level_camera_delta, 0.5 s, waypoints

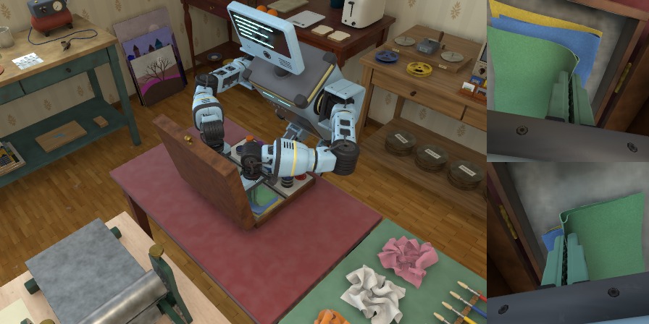R -144 1070 1119, 0 100 -1, 74 1 67, 2. L -12 1071 983, -1 100 0, -73 -1 -68, 2. Base. Camera 1126, -3 67 74, 100 4 0

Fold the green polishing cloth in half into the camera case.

R490511490500500500501 L490511490500500500499 B500500500
